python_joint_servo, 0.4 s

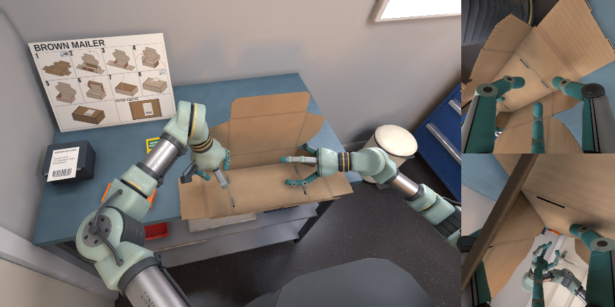R joints 40 38 -44 101 -105 49 45, 561 -54 861, 38 85 -36, -91 42 4, 117, tips 0 -68 146, 52 35 147, -59 34 147. L joints 80 38 -71 85 -123 115 83, 539 180 893, -9 -27 -96, 26 92 -28, 52, tips 0 35 146, 29 -17 146, -30 -17 146. Torso joints 287. Base. Camera 156 260 1544, 57 -16 -81, -22 -97 4
right.servo_j([0.701, 0.658, -0.773, 1.765, -1.840, 0.849, 0.788])
right.gripper.move(0.117)
right.move_thumb(0.000, -0.068, 0.146)
right.move_index(0.052, 0.035, 0.147)
right.move_middle(-0.059, 0.034, 0.147)
left.servo_j([1.399, 0.655, -1.244, 1.482, -2.142, 2.014, 1.449])
left.gripper.move(0.052)
left.move_thumb(0.000, 0.035, 0.146)
left.move_index(0.029, -0.017, 0.146)
left.move_middle(-0.030, -0.017, 0.146)
torso.move(0.287)
base.move(0.000, 0.000, 0.000)

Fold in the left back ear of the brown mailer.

right.servo_j([0.684, 0.651, -0.779, 1.752, -1.849, 0.829, 0.766])
right.gripper.move(0.135)
right.move_thumb(0.000, -0.066, 0.147)
right.move_index(0.085, 0.032, 0.139)
left.servo_j([1.317, 0.732, -1.123, 1.187, -2.016, 1.917, 1.343])
left.gripper.move(0.060)
left.move_thumb(0.000, 0.038, 0.147)
left.move_index(0.033, -0.019, 0.147)
left.move_middle(-0.033, -0.019, 0.147)
